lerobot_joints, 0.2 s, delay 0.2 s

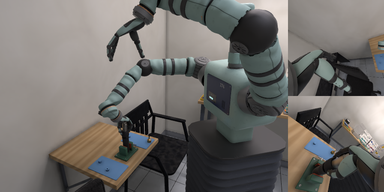R joints 96 31 -122 62 -89 110 -33, 481 -220 147, 0 -1 -100, -85 -53 1, 35, tips 12 17 104, 20 64 105, 6 64 105. L joints 135 57 -86 85 134 -105 90, 479 103 612, 0 0 -100, -100 0 0, 81, tips 13 10 103, 18 -89 104, 3 -90 105. Torso joints 327. Base. Camera 546 729 722, -17 -91 -36, -98 20 -3
{"right_j1.pos": 96.2, "right_j2.pos": 31.3, "right_j3.pos": -122.3, "right_j4.pos": 62.1, "right_j5.pos": -89.2, "right_j6.pos": 110.3, "right_j7.pos": -32.7, "right_grip.pos": 43, "right_thumb_x.pos": 11.8, "right_thumb_y.pos": 16.6, "right_thumb_z.pos": 104.4, "right_index_x.pos": 20.4, "right_index_y.pos": 64.1, "right_index_z.pos": 105.3, "right_middle_x.pos": 5.6, "right_middle_y.pos": 64.3, "right_middle_z.pos": 105.0, "left_j1.pos": 134.5, "left_j2.pos": 56.6, "left_j3.pos": -85.7, "left_j4.pos": 84.6, "left_j5.pos": 134.3, "left_j6.pos": -105.4, "left_j7.pos": 90.3, "left_grip.pos": 100, "left_thumb_x.pos": 12.7, "left_thumb_y.pos": 10.3, "left_thumb_z.pos": 103.3, "left_index_x.pos": 17.8, "left_index_y.pos": -89.0, "left_index_z.pos": 104.3, "left_middle_x.pos": 3.4, "left_middle_y.pos": -89.5, "left_middle_z.pos": 105.2, "t1.pos": 326.9, "forward.pos": 0.0, "left.pos": 0.0, "turn_left.pos": 0.0}

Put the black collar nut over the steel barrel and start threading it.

{"right_j1.pos": 88.3, "right_j2.pos": 38.9, "right_j3.pos": -112.0, "right_j4.pos": 55.5, "right_j5.pos": -74.2, "right_j6.pos": 108.4, "right_j7.pos": 0.1, "right_grip.pos": 25, "right_thumb_x.pos": 15.2, "right_thumb_y.pos": 38.0, "right_thumb_z.pos": 99.3, "right_index_x.pos": 19.0, "right_index_y.pos": 54.0, "right_index_z.pos": 103.5, "right_middle_x.pos": 5.2, "right_middle_y.pos": 54.7, "right_middle_z.pos": 101.9, "left_j1.pos": 134.6, "left_j2.pos": 56.6, "left_j3.pos": -85.7, "left_j4.pos": 84.6, "left_j5.pos": 134.4, "left_j6.pos": -105.4, "left_j7.pos": 90.3, "left_grip.pos": 100, "left_thumb_x.pos": 12.7, "left_thumb_y.pos": 10.3, "left_thumb_z.pos": 103.3, "left_index_x.pos": 17.8, "left_index_y.pos": -89.0, "left_index_z.pos": 104.3, "left_middle_x.pos": 3.4, "left_middle_y.pos": -89.5, "left_middle_z.pos": 105.2, "t1.pos": 326.9, "forward.pos": 0.1, "left.pos": 0.0, "turn_left.pos": 0.0}
